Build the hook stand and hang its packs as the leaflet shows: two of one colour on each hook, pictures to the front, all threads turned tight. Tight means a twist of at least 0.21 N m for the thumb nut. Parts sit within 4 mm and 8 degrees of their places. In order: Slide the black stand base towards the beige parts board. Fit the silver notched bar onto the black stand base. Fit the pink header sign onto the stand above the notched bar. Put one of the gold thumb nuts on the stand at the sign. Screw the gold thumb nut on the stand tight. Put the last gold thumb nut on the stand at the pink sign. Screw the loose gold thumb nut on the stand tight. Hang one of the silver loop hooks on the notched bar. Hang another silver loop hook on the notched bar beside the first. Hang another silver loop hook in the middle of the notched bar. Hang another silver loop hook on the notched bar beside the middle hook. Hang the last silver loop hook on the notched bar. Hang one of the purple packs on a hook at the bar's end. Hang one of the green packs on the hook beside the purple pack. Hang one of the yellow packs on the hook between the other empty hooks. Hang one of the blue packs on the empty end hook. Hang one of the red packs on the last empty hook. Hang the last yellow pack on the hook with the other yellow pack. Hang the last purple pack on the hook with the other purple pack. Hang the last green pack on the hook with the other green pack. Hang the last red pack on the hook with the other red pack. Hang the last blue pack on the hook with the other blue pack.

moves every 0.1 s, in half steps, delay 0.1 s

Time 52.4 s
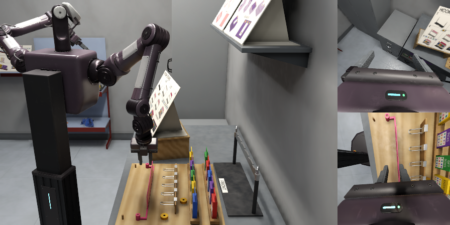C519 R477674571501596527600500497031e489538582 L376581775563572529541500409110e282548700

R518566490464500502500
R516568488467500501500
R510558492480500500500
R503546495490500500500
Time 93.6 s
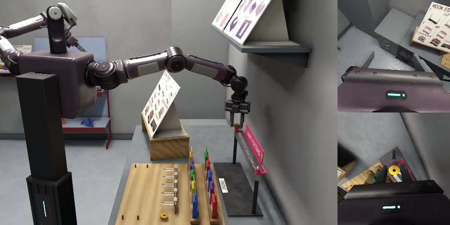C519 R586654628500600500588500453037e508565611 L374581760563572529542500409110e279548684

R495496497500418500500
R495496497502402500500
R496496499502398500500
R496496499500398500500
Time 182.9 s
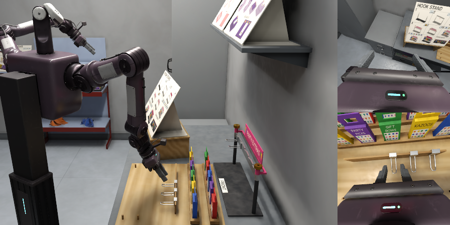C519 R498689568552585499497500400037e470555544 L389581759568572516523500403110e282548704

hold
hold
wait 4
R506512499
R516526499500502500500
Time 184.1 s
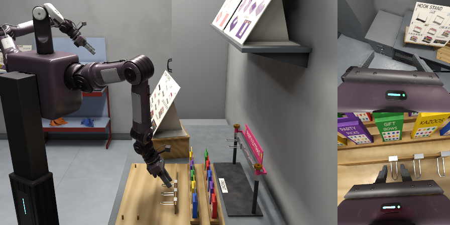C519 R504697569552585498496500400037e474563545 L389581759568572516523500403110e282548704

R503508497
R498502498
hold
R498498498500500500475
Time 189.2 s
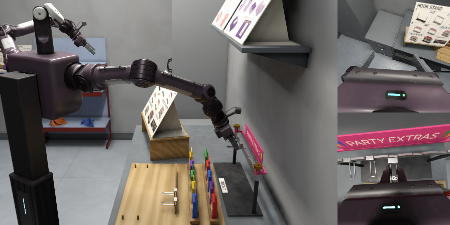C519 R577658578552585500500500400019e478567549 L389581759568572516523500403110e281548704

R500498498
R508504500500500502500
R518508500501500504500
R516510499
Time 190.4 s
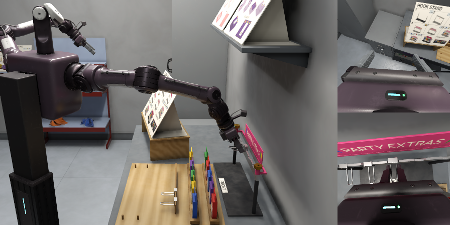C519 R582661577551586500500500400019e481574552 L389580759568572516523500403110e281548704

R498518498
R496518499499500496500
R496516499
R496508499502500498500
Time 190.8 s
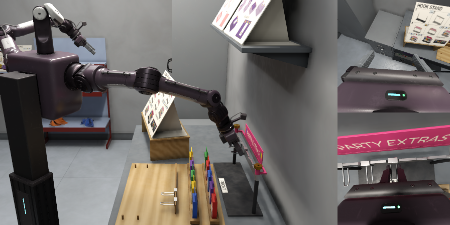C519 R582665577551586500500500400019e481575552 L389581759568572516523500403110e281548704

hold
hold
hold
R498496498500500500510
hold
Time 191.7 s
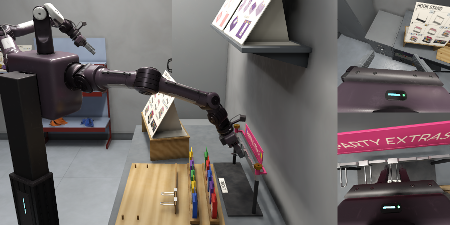C519 R582666577552585500500500400029e481575552 L389581759568572516523500403110e281548704

R490488500
R481472498
R471460496500500500508
R456458493
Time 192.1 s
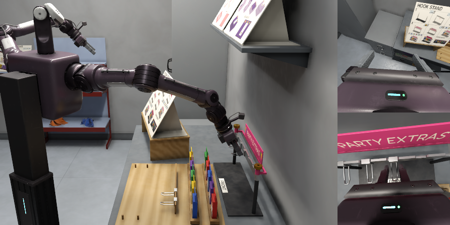C519 R580663577552585500500500400029e480572551 L390581759568572516523500403110e281548704

R436466487
R414480480500502500500
R398492473
R393504470
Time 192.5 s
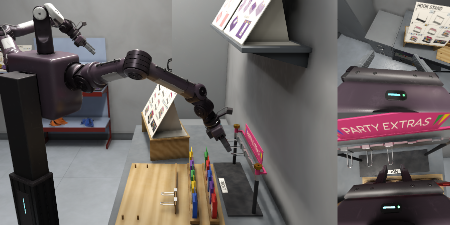C519 R567657575552585500499500400037e473558546 L389581759568572516523500403110e281548703

R395516470
R397530469500500500500
R401540470500502500500
R403544470
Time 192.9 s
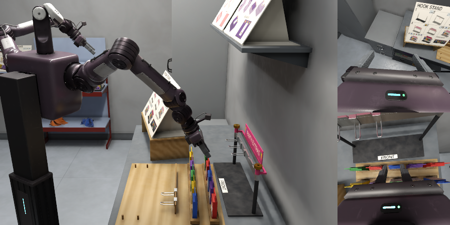C519 R542662567552585499499500400037e462547541 L389580759568572516523500403110e282548704

R403546470
R405546469
R407548469500502500500
R409554467
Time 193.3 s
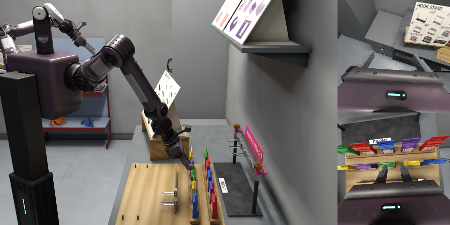C519 R521672560552585499498500400037e457545539 L389581759568572516523500403110e282548704

R413558468
R418558469
R431550476
R451536482
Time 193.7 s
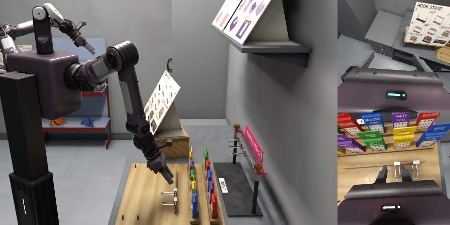C519 R503685553552585498497500400037e461549539 L389581759568572516523500403110e282548704

R471520488
R487508495
hold
hold
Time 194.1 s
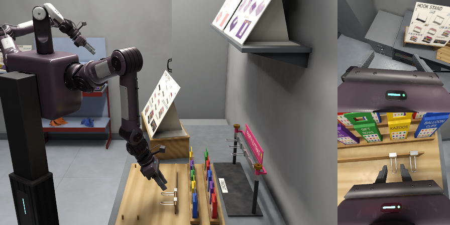C519 R498689552552585498497500400037e464553539 L389581759568572516523500403110e282548704

R498498500
hold
hold
R498500500
hold
hold
R500500498
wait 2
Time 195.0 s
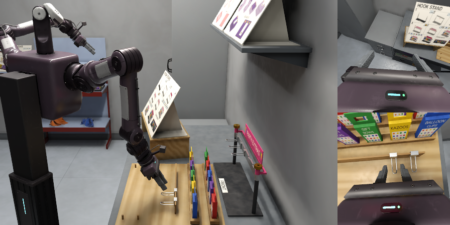C519 R498689552552585499497500400037e464554539 L389581759568572516523500403110e282548704

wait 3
R506512499500502500500
R514526499
R520536500
R522538497
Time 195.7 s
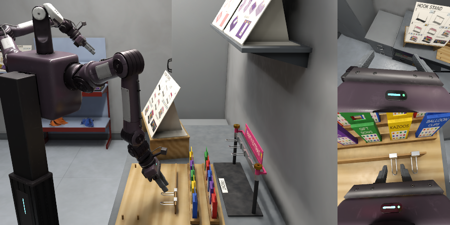C519 R499692552552585498496500400037e466557539 L389581759568572516523500403110e282548704

R518532498
R512522497
R506510499
hold
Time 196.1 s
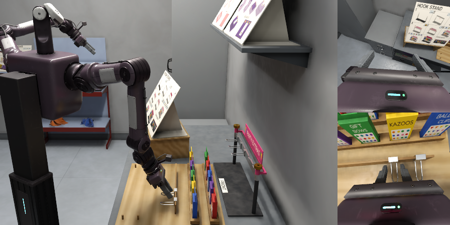C519 R504699551552585498496500400037e471564541 L390581759568572516523500403110e282548704

hold
R498498498500502500475
hold
hold
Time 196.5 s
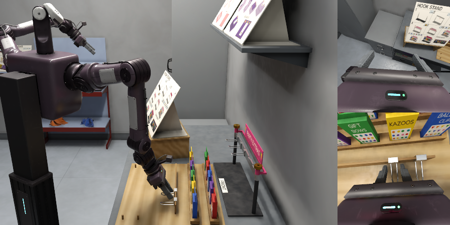C519 R504700552552585498496500400037e471564541 L389581759568572516523500403110e282548704

hold
hold
hold
hold
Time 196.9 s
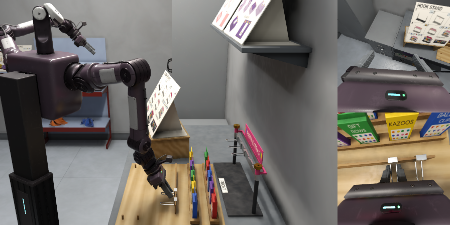C519 R504700552552585498496500400019e471564541 L389581759568572516523500403110e282548704

hold
R498482498500500500492
R500462498
R504440501
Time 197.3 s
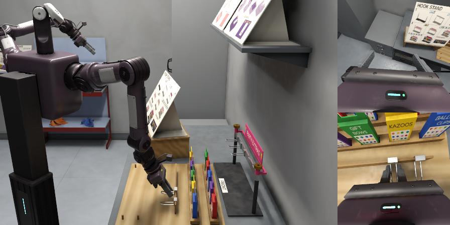C519 R504697551552586498496500400019e470563541 L390581759568572516523500403110e282548704

R515426503500498498500
R531418503
R546418506
R561424507
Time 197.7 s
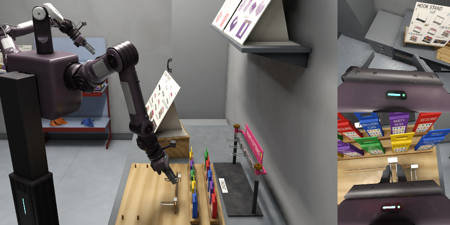C519 R508683552552585498496500400019e461549538 L389581759568572516523500403110e282548704

R573434507502498500500
R583448507
R589460505500498500500
R592470507
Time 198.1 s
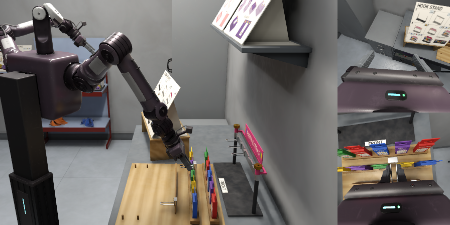C519 R527668554552585499498500400019e455542539 L389581759568572516523500403110e282548704

R593474506
R595476506
R595478506
R594480508500498498500
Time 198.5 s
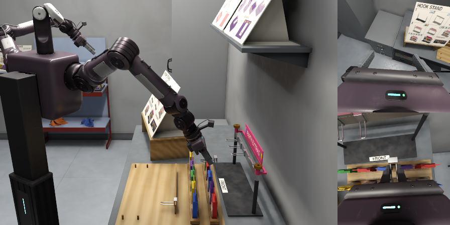C519 R548663556552586499498500400019e461547540 L390581759568572516523500403110e282548704

R593480506
R589480505
R579482507500498500500
R560486505
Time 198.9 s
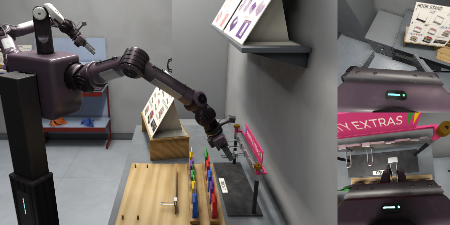C519 R567660558552586500499500400019e470556544 L390581759568572516523500403110e282548704

R537488502
R516492501
hold
hold
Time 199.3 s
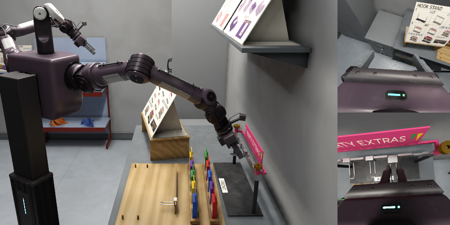C519 R577658559552586500500500400019e475562547 L390581759568572516523500403110e281548704

hold
hold
hold
hold
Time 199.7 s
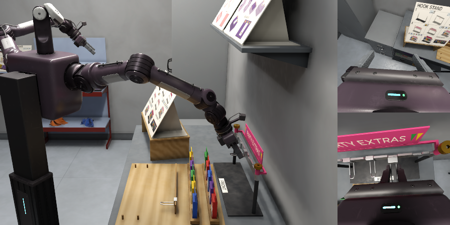C519 R577658559552586500500500400019e475562547 L389581759568572516523500403110e281548704

hold
R496496499
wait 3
R510504500
R518510500498502500500
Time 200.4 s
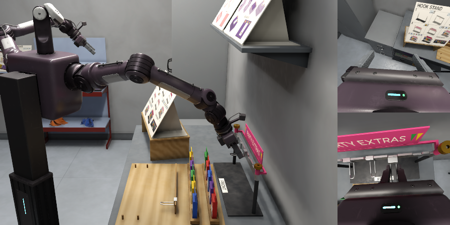C519 R577658559552586500500500400019e475562547 L389581759568572516523500403110e281548704

R516512499
R510508500498500498500
R504504499
R500498498
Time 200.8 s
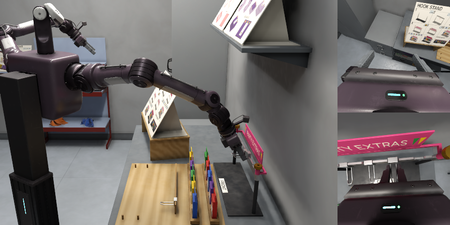C519 R581661559551586499499499400019e478566549 L390581759568572516523500403110e281548704

R500496498
R502498500
R500504500
R498508498
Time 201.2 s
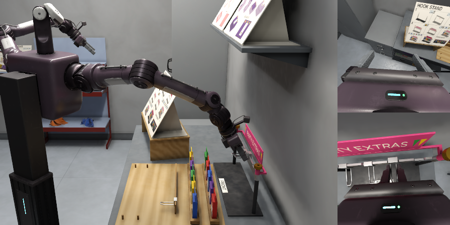C519 R582661559552585498499499400019e478568549 L389580759568572516523500403110e281548704

R498516498
R498520498
R498516498501500496500
R498512500
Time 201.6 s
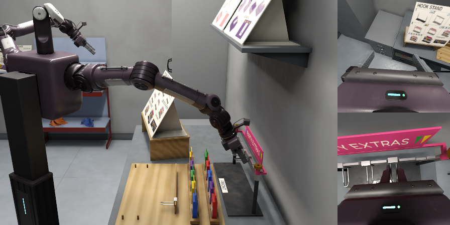C519 R582664559552586498499498400019e479569550 L390581759568572516523500403110e281548704

R498506498
hold
hold
hold
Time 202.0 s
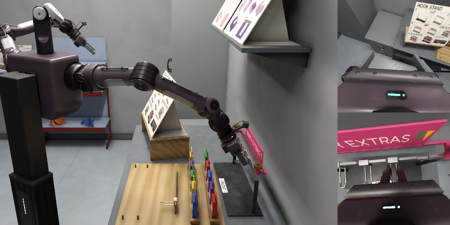C519 R582666559553585499499499400019e479570550 L389581759568572516523500403110e281548704

R498498500500500498510
hold
hold
hold
hold
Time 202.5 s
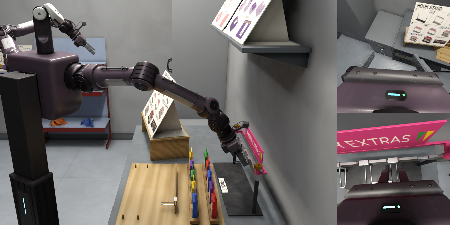C519 R582666559554584499499499400029e479570550 L389581759568572516523500403110e281548704

hold
R489488498
R479472498
R469460497500500500508
